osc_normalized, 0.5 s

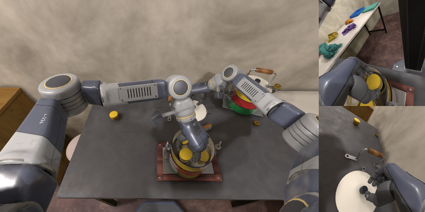R 611 -185 848, 0 1 -100, 44 90 1, 20, tips 15 29 124, 21 64 126, 4 64 125, -12 65 122, -27 66 109. L 300 -92 935, -12 13 -98, 72 69 0, 23, tips 16 -20 124, 15 -71 125, 7 -45 63, -10 -43 56, -22 -42 51. Base. Head 0 50. Camera 111 -1 1415, 64 0 -77, 0 -100 0

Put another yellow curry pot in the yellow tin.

[0.000, 0.000, 0.000, 0.000, 0.000, 0.000, 0.58, 0.000, 0.000, 0.000, 0.000, 0.000, 0.000, 0.000, 0.000, 0.000, 0.000, 0.000, 0.000, 0.000, 0.000, 0.000, 0.002, 0.013, 0.000, 0.000, 0.000, 0.000, 0.83, 0.000, 0.000, 0.000, 0.000, 0.000, 0.000, 0.000, 0.000, 0.000, 0.000, 0.000, 0.000, 0.000, 0.000, 0.000, 0.000, 0.000, 0.000, 0.000, 0.000]
